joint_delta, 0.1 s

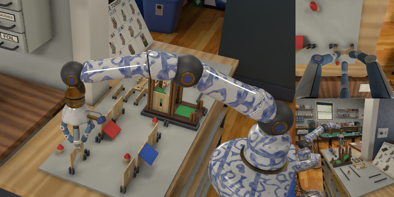R joints -26 55 0 45 0 80 -35, 621 272 130, 0 1 -100, 48 87 1, 26, tips 0 -21 147, 18 10 147, -18 10 146. Torso joints 529. Base. Camera 36 1105 991, 32 -76 -57, -91 -41 4

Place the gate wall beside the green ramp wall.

R505525502490501492496501t500500500i501500500m500500500 B500500500
